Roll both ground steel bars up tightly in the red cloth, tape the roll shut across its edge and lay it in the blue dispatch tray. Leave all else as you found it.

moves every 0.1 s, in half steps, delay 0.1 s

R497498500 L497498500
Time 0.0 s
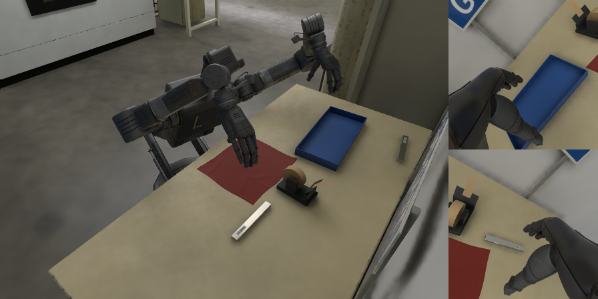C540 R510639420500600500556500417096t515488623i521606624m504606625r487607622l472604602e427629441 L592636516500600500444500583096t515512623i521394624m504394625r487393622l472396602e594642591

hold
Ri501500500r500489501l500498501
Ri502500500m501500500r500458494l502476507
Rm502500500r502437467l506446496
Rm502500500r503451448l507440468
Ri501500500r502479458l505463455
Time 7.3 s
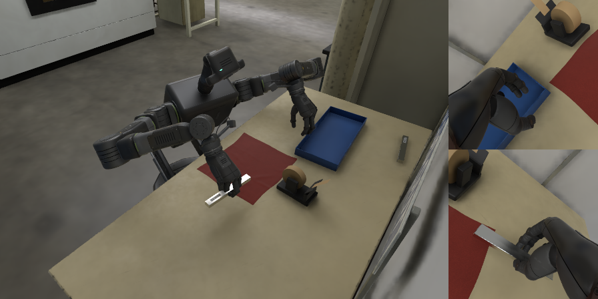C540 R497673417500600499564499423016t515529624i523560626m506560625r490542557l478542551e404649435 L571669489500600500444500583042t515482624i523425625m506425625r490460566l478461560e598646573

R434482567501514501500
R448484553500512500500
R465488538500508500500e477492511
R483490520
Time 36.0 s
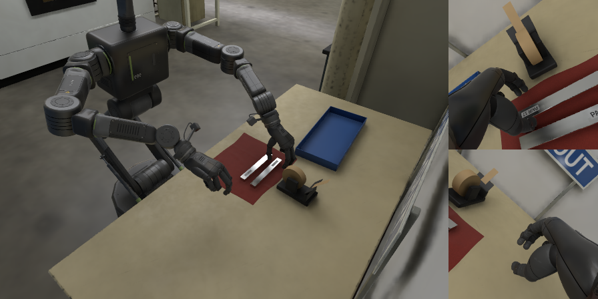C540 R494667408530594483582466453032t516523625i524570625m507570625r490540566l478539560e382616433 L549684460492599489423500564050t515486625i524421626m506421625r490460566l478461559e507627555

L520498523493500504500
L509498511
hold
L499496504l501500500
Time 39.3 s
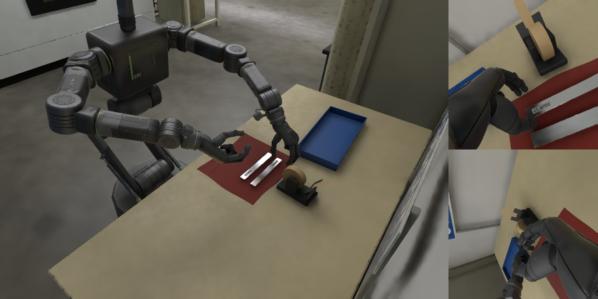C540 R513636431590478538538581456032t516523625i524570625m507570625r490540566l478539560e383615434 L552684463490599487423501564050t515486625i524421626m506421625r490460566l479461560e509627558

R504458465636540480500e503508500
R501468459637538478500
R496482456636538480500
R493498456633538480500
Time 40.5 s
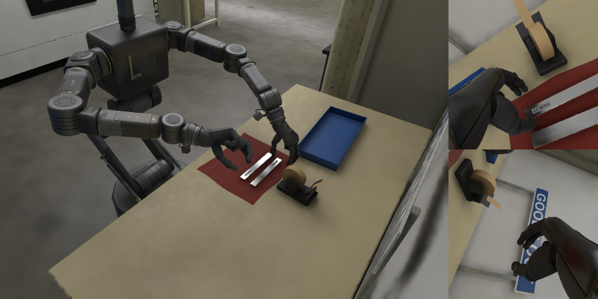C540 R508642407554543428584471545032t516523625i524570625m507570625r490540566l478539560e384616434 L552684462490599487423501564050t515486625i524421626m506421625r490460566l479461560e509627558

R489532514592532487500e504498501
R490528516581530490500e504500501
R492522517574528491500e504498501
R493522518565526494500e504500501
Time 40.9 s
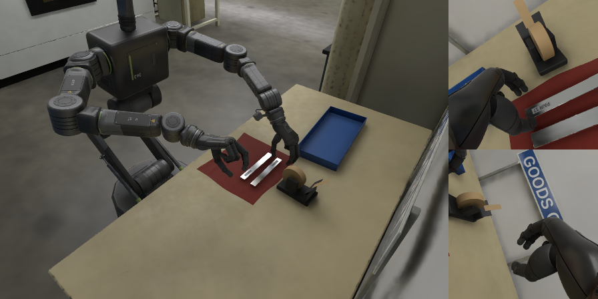C540 R506649411546576455586448500032t516523625i524570625m507570625r490540566l478539560e384616434 L552684462490599487423501564050t515486625i524421626m506421625r490460566l479461560e509627558

R493516518557522494500e506500500
R494512517547520496500e504500501
R494510514537516497500e501500501
R497504511527512498500e504500501
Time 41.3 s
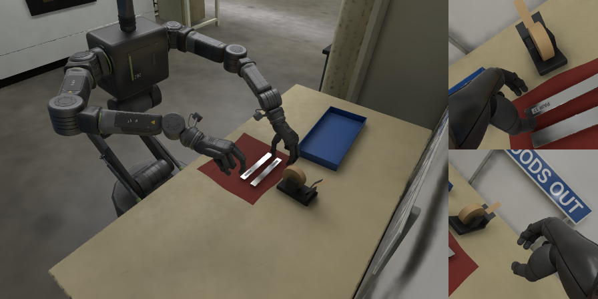C540 R505654415544587479581451468032t516523625i524570625m507570625r490540566l478539560e385616434 L552684463490599487423501564050t515486625i524421626m506421625r490460566l479461560e509627558

R497504508518508499500e506500500
hold
hold
hold
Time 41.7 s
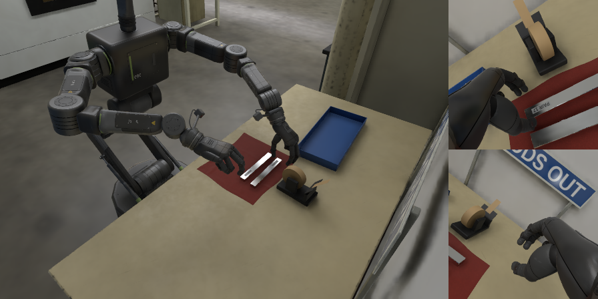C540 R504655416544589487579455459032t516523625i524570625m507570625r490540566l478539560e385616434 L552684462490599487423501564050t515486625i524421626m506421625r490460566l479461560e509628559

hold
hold
R510508510504502504500t499496500i500504500m500505500
R523520520510506510500t499492500i500508500m500508500
R544538535517510520500
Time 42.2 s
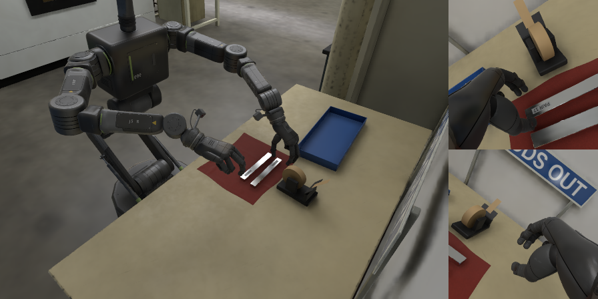C540 R506657418541590489580458456040t515520625i524574625m507574626r490540566l478539560e388616435 L552684462490599487423501564050t515486625i524421626m506421625r490460566l479461560e509628559

R558552541524514527500
R571562548528516531500
R572568549530518532500
R565566548526516528500
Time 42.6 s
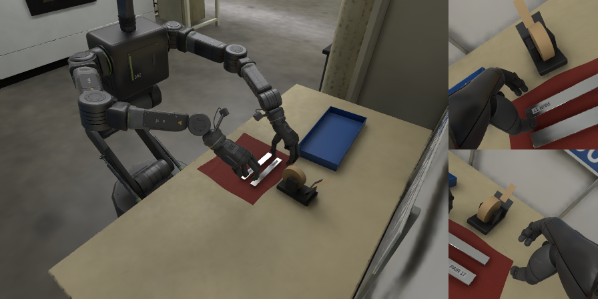C540 R519669426522598503580484442047t514516625i524578625m507578626r490540566l478539560e409617443 L552684462490599487423501564050t515486625i524421626m506421625r490460566l479461560e509628559

R552562544523512523500
R535558532513508513500
R520556523 L497498503
R507548513500502500500e523524523 L496508501
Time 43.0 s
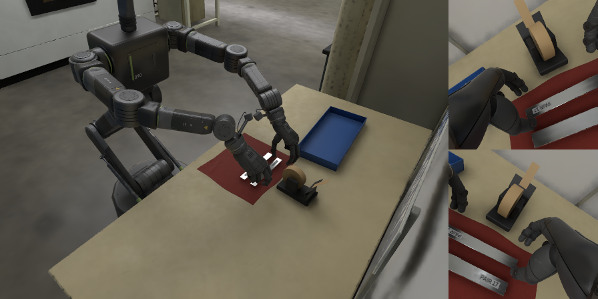C540 R527682434511598513577499437047t514516625i524578625m507578626r490540566l478539560e424624454 L552684463490599486423501564050t515486625i524421626m506421625r490460566l479461560e509628559

R501540504 L496520501
R499532501 L497528500
R497530503 L499528501
R499516501 L497518503
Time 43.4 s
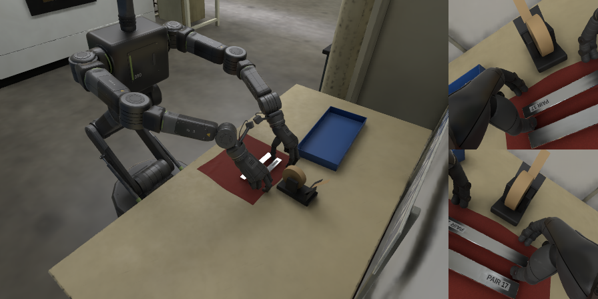C540 R527689434512598513577499436047t514515625i524578625m507577625r490540566l478539560e425627456 L552689462490599486423501564050t515486625i524421626m506421625r490460566l479461560e508630558

R496514501m500502501
Rt501500500
Rm499502501
hold
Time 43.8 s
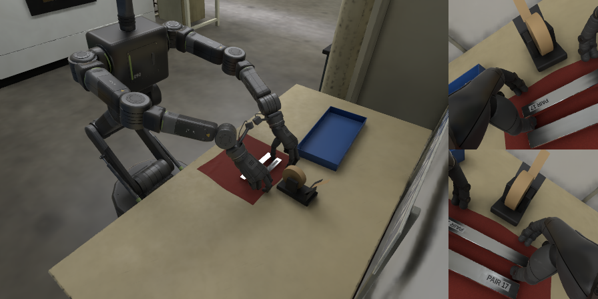C540 R527689434512598513577498436047t515515624i524578625m507577625r490540566l478539560e426628457 L552689463491599486423502564049t515485624i524421626m506421625r490460566l479461560e508630557

R497512503t500505500i500495500m499496501 L496508501t500495500i500505500m500504501
R494506503m500496501 L494504503
R493504504499500501500i500495500 L493502504500500500500t500499500i500506500
R492504506t500501500i500495500m500496500 L492502506t500502500i500506500m500505500
R492504506499500499500i500495500m500495500 L492500506500500500500i500506500m500505500
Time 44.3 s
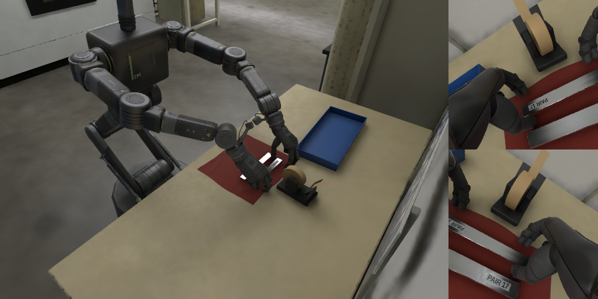C540 R527689434512599512577498437040t515518625i524572625m507574625r490540566l478539560e425627456 L552689463491599486423502564042t515483625i524427626m507423625r490460566l479461560e509630559

R492504506t500499500i500495500m500495500 L493500507499500499500i500506500m500505500
R492504506499500499500i500495500m500496500 L493500507i500506500m500505500
R492504506499500499500i500495500m500496500 L493500507499500499500i500506500m500505500
R493504504499500499500i500495500m500496500 L493500507499500499500i500506500m500505500
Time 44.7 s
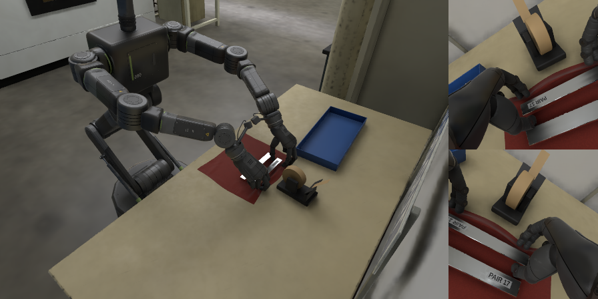C540 R526689435513598511577497437032t515521624i524566625m507569625r490540566l478539560e423627454 L551689463492598485423504564035t515482624i524435626m507430625r490460566l479461560e510630561

R492504503499500499500i500495500m500496500 L494500506497500497500i500506500m500505500
R493502504499500499500i500495500m500496500 Li500506500m500505500
R494502503499500499500i500495500m500496500 Li500507499m500505500
R496500501t499500500i500512500m500509500 L496498501t499496500i501486499m500492500
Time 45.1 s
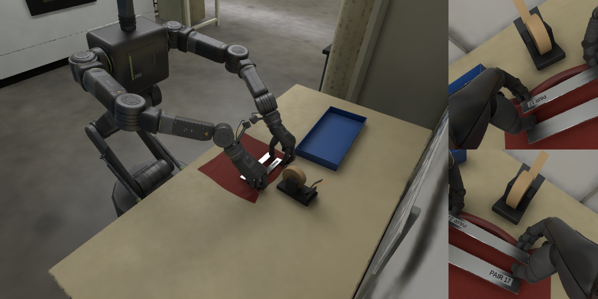C540 R526689435514598511577496436026t515521624i524560626m507564625r490540566l478539560e422626453 L550689464493598483423505564028t516482624i524442626m507436625r490460566l479461560e511630563

R496496501 L496494501t499495500i500478499
R496492501m500508500 L497490503t499495500i499484499
R499486501m500502500 L499484501i499497500
R499476501 L497476503t500499500
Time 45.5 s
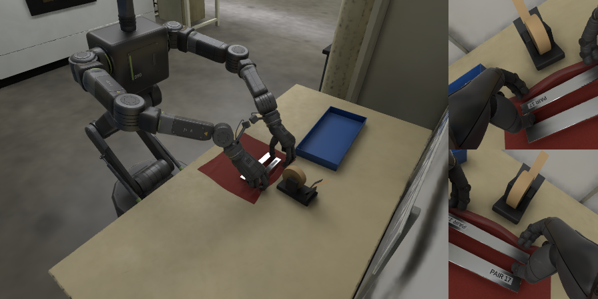C540 R526688435514598510577495437036t515521624i524572626m507573625r490540566l478539560e422626453 L550688464493598484423505564037t515478624i524425625m507428625r490460566l479461560e511629563

R496464501m500499500 L496464504
R482460510499500501500 L486462514503500500500t500501500i500501500
R458466526500500506500e470466473 L469468534506500500500
R434478541499500510500e456462465 L449478554510500501500
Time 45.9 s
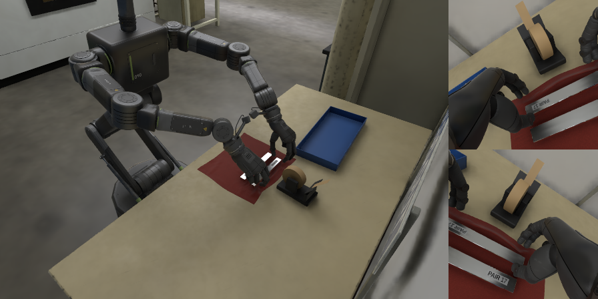C540 R524682436514599510577495437036t515521624i524572626m507572625r490540566l478539560e418621449 L549682466493599485423505564035t515478624i524427625m507427625r490460566l479461560e514626567

R415488551497500514500e450466465 L435488571513500501500
R407496560497500514500e448472468 L425494578516500501500
R404498560499500516500e449474472 L424496582516500501500
R403498558499498516500e452480475 L424500582516500501500
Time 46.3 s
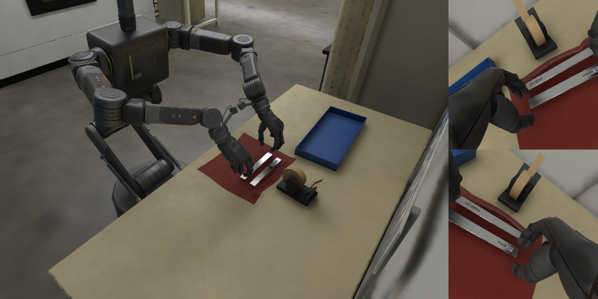C540 R507680447506599508577501436036t515521624i524572626m507572625r490540566l478539560e407614442 L536680480493600493423499564036t515478624i524427625m507427625r490460566l479461560e519622580

R403500558499498518500e457480480 L424500582516502501500e512482548
R408500556499500516500e465482485 L428502578517502503500e509482540
R418506551500500514500e472488489 L435506568516500501500
R434520541500500511500 L448520555511500503500
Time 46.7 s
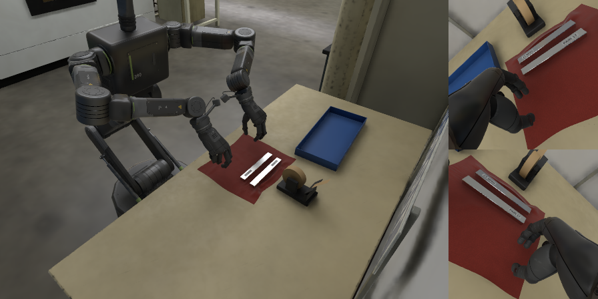C540 R489680457496600507577507437036t515521624i524572626m507572625r490540566l478539560e399611439 L522680496493600503423493564036t515478624i524427625m507427625r490460566l479461560e521619589

R458534528 L465534533
R477542517 L482542518
R492536509 L492536506
R493524507 L490522507501500499500
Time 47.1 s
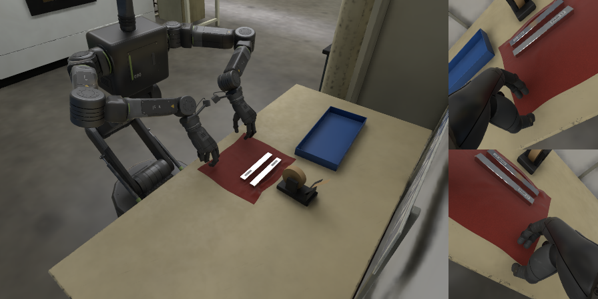C540 R481687462492599507577510437036t515521624i524572626m507572625r490540566l478539560e398614438 L516687502492599506423490563036t515478624i524427625m507427625r490460566l479461560e521622591

R484510513499500499500 L480510514500500497500
R473504521499500499500 L472502523497500497500
R465504527496500499500e490498496 L466502528497500497500
R463506528e490498496 L463504531i500502500
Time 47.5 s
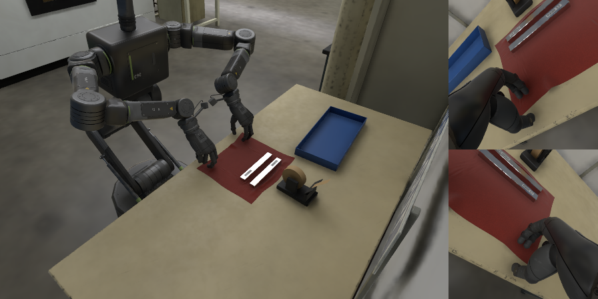C540 R478688465494600506577508437037t515521624i524574626m507572625r490540566l478539560e397615438 L512688505494600505423492563037t515478624i524426625m507427625r490460566l479461560e521623593

R462506530499500499500e490500496 L462504533500500497500
R462506530499500499500i499496499 L462504533500500497500i500503500
R461506528499500499500i499495499 L461504531497500497500i500504500
R465506527499500499500 L463504531e500500511
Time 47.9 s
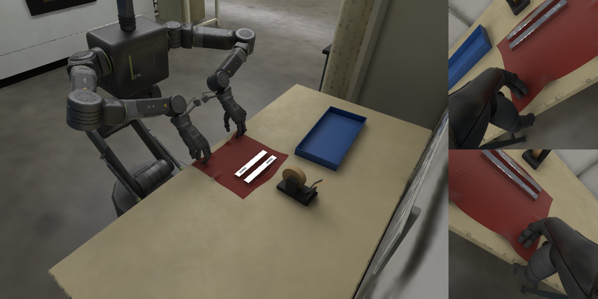C540 R472689470497600503577505436037t515521624i524575625m507572625r490540566l478539560e395615437 L506688510496600503423495563037t515478624i524426626m507427625r490460566l479461560e521624596

R468504524i499495500 L466504528499500499500i499504500
R475504520499500501500 L476504521
Li499504499
L494502506503500500500
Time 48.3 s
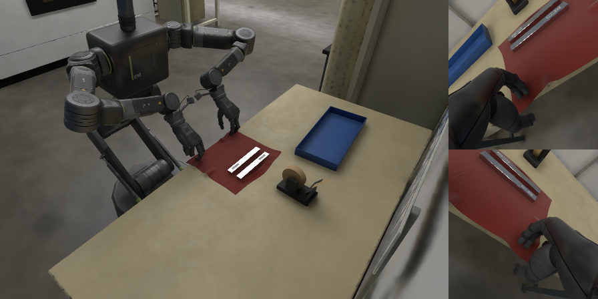C540 R467689474498600502577503436036t515521624i523572625m507572625r490540566l478539560e394616436 L500689515498600501423498564036t515478624i524427626m507427625r490460566l479461560e521624598

hold
L497502503
hold
R494504503500498500500 L497502503500500500500m499501500
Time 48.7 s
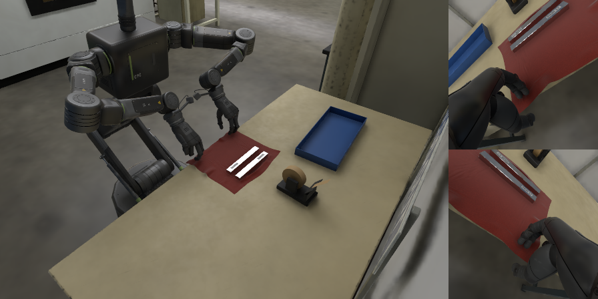C540 R467689474498600502577503436036t515521624i523572625m507572625r490540566l478539560e394616436 L500689515498600501423498563035t515478624i524428625m507427625r490460566l479461560e521624598

R494506503494498494500i500498499 L496504504496500493500
R493508504487500487500 L497506506489500486500
R492510506477500475500i501498500 L496508507479500473500
R492512506469500463500e511540506 L494512509470500462500
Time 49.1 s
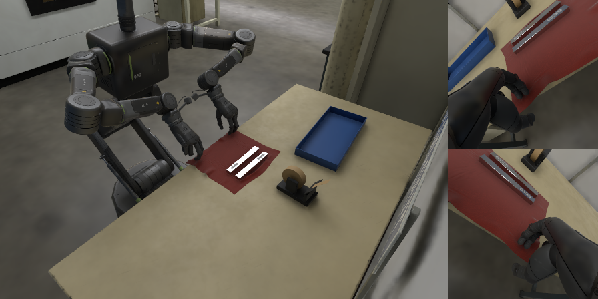C540 R466690474507599493577490437035t515521624i524571625m507571625r490540566l478539560e394619437 L500690515508599494423510563034t515478624i524429625m506429625r490460566l479461560e521627599

R492514506462500453500i500500501m499501501e520554511 L493514507463500452500i500501500m500499501
R493516504459500448500t500502500i500498500m499498500e528566517 L493514504459500448500t500497500i500502501m500502501
R497514503457500446500t501502500i500499500m500499500e521586521 L496512501455500446500t500496499i500501500m500501499l500500499
R501510501457500446500t501507499i499497499m500497499r500500499l500500499e503604523 L499510499455500446500t501491498i500503499m500504498r500500498l500500498
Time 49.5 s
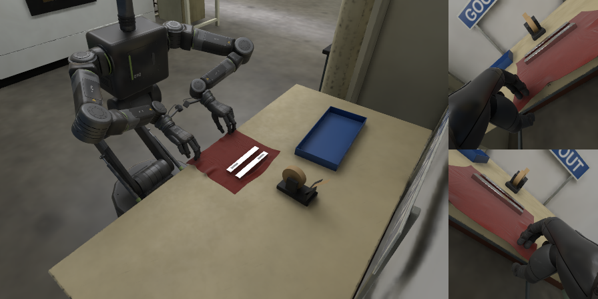C540 R467692474539586468567449445033t515522624i524569625m506571625r490540566l478539560e398631439 L500692515540586468434551555031t515476624i523431626m506429625r490460566l479461560e519639597

R500510500456500445500t500499500i499500500m500501500r500500501l501500500e483616528 L500510497455500446500t500499500i500502500m500501500r499500500l500501500e472580494
R497516500456500445500t500504500i500498500m500498500r500500499l501500499e473618533 L499514499457502446500t500496500i500503500m500503500r500500499l500500499e462598513
R499514501460500452500t500500501i501501501m500499501r500500501l500500501e470600533 L499514501462500453500t501492498i500505499m500505499r500500497l500500498e459592524
R500512500467500462500t500503500i500499500m500499500r499500500l500500499e470580530 L500512500469500461500t500500501i500502500m501501500r500500501l500500501e462576521
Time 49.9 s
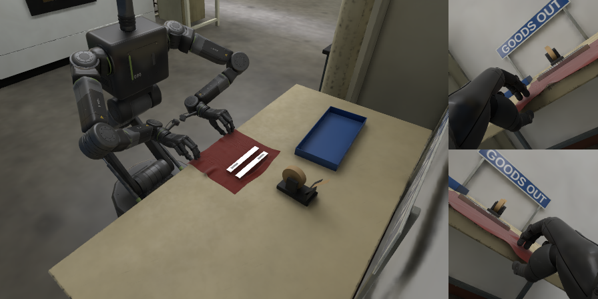C540 R468694473564555447543417465028t515526624i524568625m506569625r490540565l479539559e394653445 L502693514564555447457583535020t515470623i523435625m506433624r490460564l479461558e512656598

R501504499479500473500t500501500i500498500m500499500r500500501l500500501e477550520 L501504499479500473500t500500501i500503501m501503501e472548514
R500498497487500484500t500504500i500494500m500495500 L501498499487500484500t499500501
R501492499496500496500t500504500e486510503 L501492499496500496500t500497500i500505500m500504500e493510513
R500490500504500504500t500504500i500495500m500495500e479504496 L501490499504500504500t500496500i500506500m500505500e499502518
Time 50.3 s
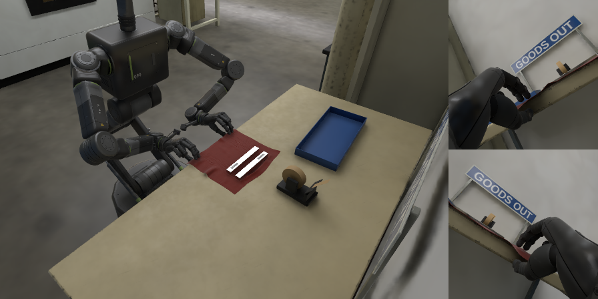C540 R469693473570541442532409474021t515529624i524563626m506565625r490540566l479539560e391660448 L502693513570541442468591526016t515469624i523438626m507436625r490460566l479461560e508662600

R500490500510500513500t500504500i500494500m500495500e470502493 L500490500510500513500t500496500i500506500m500505500
R501488499513500516500i500494500m500495500e470500490 L500488500513500516500i500506500m500505500
R503484497517500520500t500504500i500494500m500495500 L503486497517500520500t500496500i500507499m500505500
R503484497521500527500t500504500i500494500m500495500 L504486499521500527500i500507499m500505500
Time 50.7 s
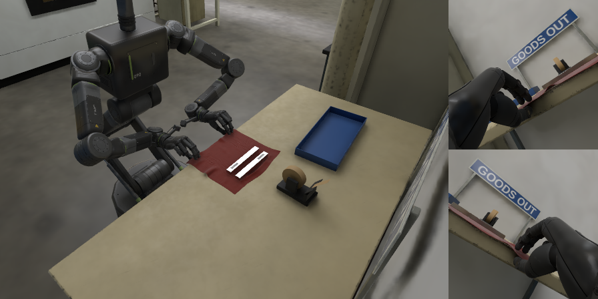C540 R469692472565553446541415466010t515533624i524557626m506559625r490540566l479539560e385660446 L503691513566553446459585534005t515464624i524445626m507443625r490460566l479461560e510660603

R504482496530500535500t500504500i500494500m500495500 L506482497530500538500t500496500i500507499m500505500
R506482494537500545500t499504500i500493499m500495500e494454475 L507482496537500545500t500501500m500505500e524452507
R506484494541500549500t499504500i500493498m500495500e501446473 L506484494541500549500i499505499m500505500e527444498
R506486494540500548500t500505500m500495500e506446477 L506486494540500548500m500505500e524446493
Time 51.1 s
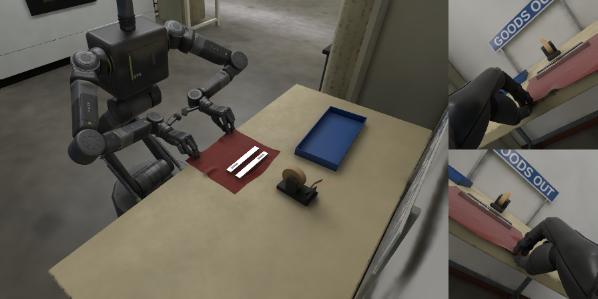C540 R470690472546580462562440449000t515537625i524549625m506553626r490540566l479539560e384651441 L503689513546580462438560551000t515464624i524451625m507449625r490460566l479461560e514651605

R503490500527500532500t500501500m500495500 L500490497527500532500t500496499m499501499
Rt500503499i499500500m500499499 Lt501489498i499504499m499502498r500499498l500499498
Rt501509497i498497499m500496498r500500499l500500499 L497500503t501484495i498506498m499504497r500500497l501500497
R497498500500500500500t501513496i498495498m500495497r500500497l500500497 Lt501484495i497507497m500505497r500500497l501500497
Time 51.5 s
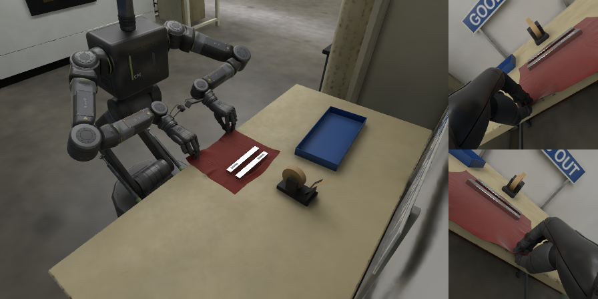C540 R470689472534590472569456443000t515538625i524549625m506551625r490540566l479539560e385647440 L503689512534590472431544557000t516462624i525451625m506451624r490460564l479461558e516647604

Rt502513496l501500497 Li497508497r500500497l501499497
Rt502514496i498494498m499494497r500500497 Lm499506498r500500497l501500497
Rt502515495r500500497l501501497 Lr500500497l500500498
Rt502516494i497493497m499493496r500500497 Lt501485495i497508497m499506497r500500497l500500498
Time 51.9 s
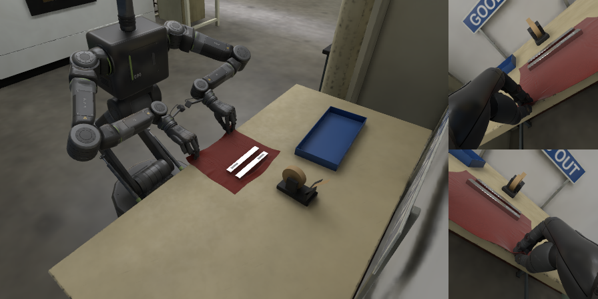C540 R470689472534590472569456443000t515539625i524548625m506551626r490540562l479540556e385647439 L503689512534590472431544557000t516462624i524451625m505452625r490460561l479460555e516647604

R497498500t502516494m499492496r500500497l500500498 L497500500r500499497l500500498
Rr500500497l500500498 Ll500499498
Rt502516494l500500498 Lr500499498l500499498
Rr500501498l500501498
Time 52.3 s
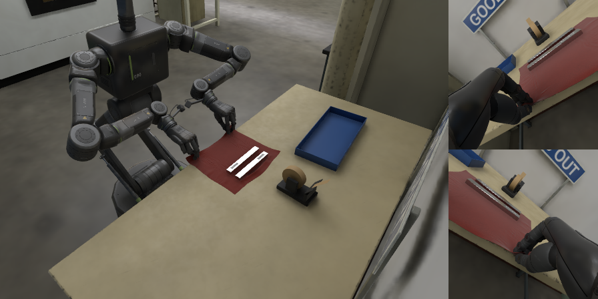C540 R469689472534590472569456443000t515540625i524548625m506551626r491540559l479540553e385647439 L503689512534590472431544557000t516462624i524451625m506452625r490459557l478459552e516647604

Rr499501498l500501498 Lr500499499l500499499
hold
R501490499r500501499l500501499 L501490499r499499499
R507474493 L506474494r499499499
R518454484r500502499 L518452484501502501500
R532436473503500503500 L534434472504502504500r500499500e516454490
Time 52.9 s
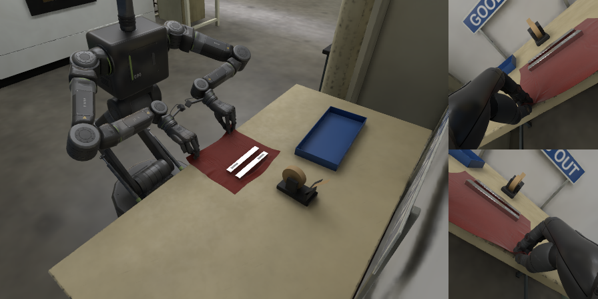C540 R470686471534590472569456443000t515540625i524548625m506551626r490542557l478542551e385645439 L504686511534590472431544557000t515462624i524451625m506452625r490458556l478458551e517645603

R549426459506500508500 L552424459506500508500e518442482
R563426447509500511500e523438489 L568426446509498511500e515440473
R575436439510500513500e528442494 L578434436510500513500e513446467
R580446433510500510500e533452498 L583444430509500511500e507456462
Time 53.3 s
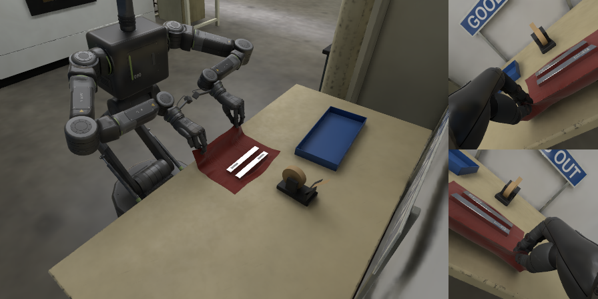C540 R481673462528593476572463441000t515540625i524548625m506551626r490543556l478542551e389633437 L515673502529593477428537559000t515461624i524452625m506452625r490457556l478458551e520634599

R585460429507500507500e537468506 L587460429506500508500e504470456
R589472428e542480511 L590474426e498480451
R589490428501500501500e547490515 L590492426e496490448
R586504428e550498518 L589508430e491500443
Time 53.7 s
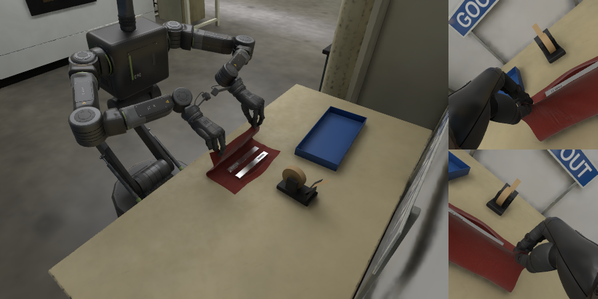C540 R498666448524595480573469439000t515540625i524548625m506551626r490543556l478542551e398628439 L533666488523595481426530561000t515461624i524452625m506452625r490457556l478458551e520629589

R578524433e548510522 L582530437e487512445
R568542440e545520525 L569550447
R549564453e537530525 L551568463
R531578469e527538521 L534580477
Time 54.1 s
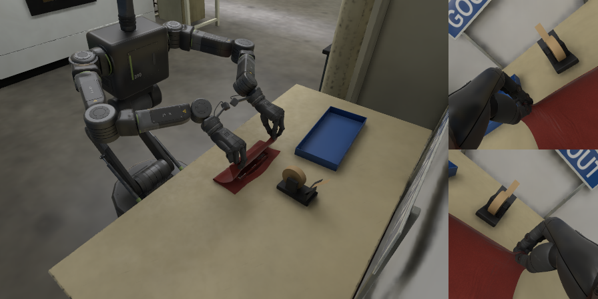C540 R514672435523595481574470439000t515540625i524548625m506551626r490543556l478542551e407631443 L548672475523595480426530561000t515461624i524452625m506452625r490457556l478458551e517632579

R521572479 L525570483
R521558479 L527552482
R528534472 L534526474
R534518469 L539512472
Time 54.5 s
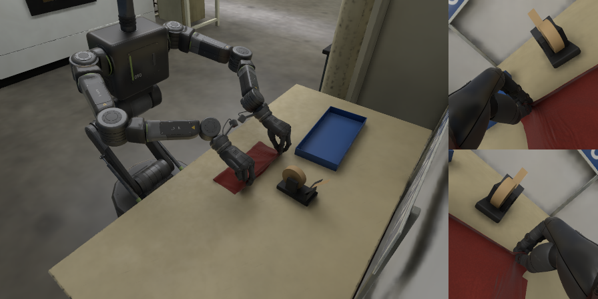C540 R519684430523595481574470439000t515540625i524548625m506551626r490543556l478542551e412636447 L554685471523595480427531561000t515461624i524452625m506452625r490457556l478458551e514637573

R538508467 L542508469
R538506467 L542506469
R535504467t502513495i498495498m499494497 L538504470t501488496i498505498m500503498
R531502472t501502498i500505501m500504499r500498503l501499503 L534502474t500498498i501492502m501493500r500501504l501502502
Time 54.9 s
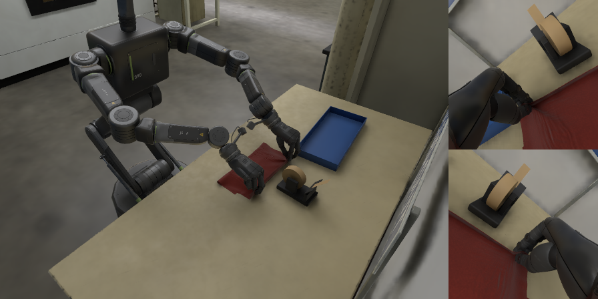C540 R527687423523595481574470439000t515540625i524548625m506551626r490543556l478542551e420637453 L563687464523595480426531561000t515461624i524452625m506452625r490457556l478458551e510637563

R521500479497500497500t500489500i501516501m500515500r500498506l501498507 L525500483500500497500t500510500i501484502m501483501r500502508l500501504
R511500489t500485500i501519500m500518500l500498505 L514500491499500496500t500514500i501479500m500482500r500501505l500501505
R507500496494500494500t500485501i500516500 L506498494496500493500t500514501i500484499m500486501l500501504
R508496494491500492500t500493500i499508499m500506500r500500502l500500502 L507496493491500492500t500507500r500500502l500500502
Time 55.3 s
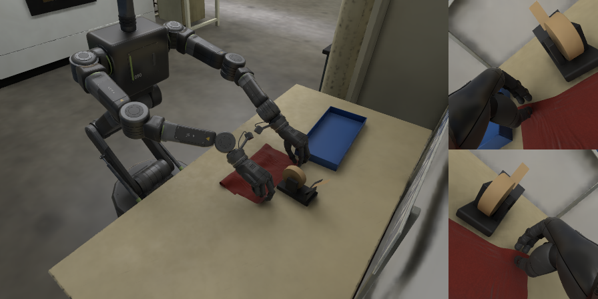C540 R532687419525595480573468440022t515529624i525565626m506566625r490541562l478540557e424637457 L567687460525595480427532561021t515472624i524436626m506435625r490459562l478460556e506637557

R511496491490500490500t500497500i499502500r500500502 L513494490490500490500i500497500m500498500l500500502
R516496487490500487500t500498500r500500502 L514494486490500487500r500500502l501500502
R518494487490500487500r500500502l500500501 L515494484490500487500r500500502
R518494484490500487500r500500502 L517496486490500487500
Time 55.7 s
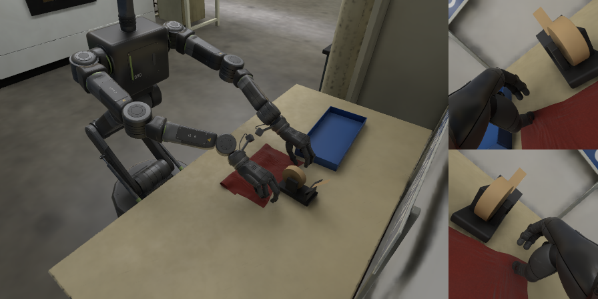C540 R535687417532591474571459442031t515524624i524569626m506569625r490541564l478540558e426638460 L571686457532591474430541558030t515476624i524430626m506431625r490459565l478461558e504638554

R511486491493500490500t500494500i500506500m500505500 L511486491491500492500t500505500i500495500m500494500r500501501l500500501
R499474501t500489500i500511500m500511500 L499472501t500511500i500489500m500489500
R484460513501500501500t500485500i500515500m500515500e479478470 L482456513500500503500t500516500i500485500m500485500e528478531
R470454530510500507500t500488500i500512500m500512500e466470458 L462454524504500510500t500514500i500487499m500487500e540470548
